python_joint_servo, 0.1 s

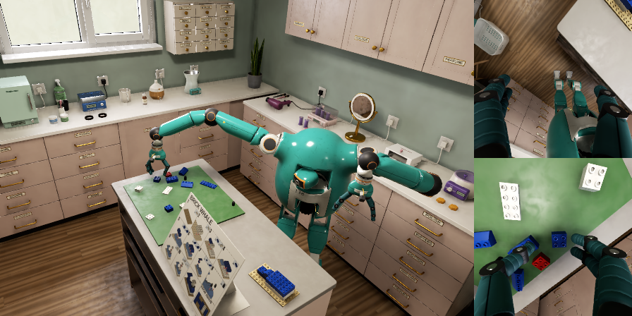R joints 42 115 -91 53 150 -64 18, 157 -818 78, 1 -3 -100, 13 -99 4, 56, tips 0 -37 146, 12 36 147, -12 36 146. L joints 99 66 -50 111 -70 110 -18, 399 183 266, 0 -1 -100, 0 -100 1, 126, tips 0 75 145, 12 -74 147, -12 -74 147. Torso joints 467. Base. Camera 1561 -2 1105, -84 -22 -50, -28 96 5
right.servo_j([0.728, 2.000, -1.583, 0.925, 2.620, -1.122, 0.314])
right.gripper.move(0.056)
right.move_thumb(0.000, -0.037, 0.146)
right.move_index(0.012, 0.036, 0.147)
right.move_middle(-0.012, 0.036, 0.146)
left.servo_j([1.723, 1.156, -0.866, 1.933, -1.228, 1.917, -0.314])
left.gripper.move(0.126)
left.move_thumb(0.000, 0.075, 0.145)
left.move_index(0.012, -0.074, 0.147)
left.move_middle(-0.012, -0.074, 0.147)
torso.move(0.467)
base.move(0.000, 0.000, 0.000)

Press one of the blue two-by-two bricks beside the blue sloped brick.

right.servo_j([0.709, 1.955, -1.619, 0.845, 2.673, -1.126, 0.272])
right.move_index(0.012, 0.036, 0.146)
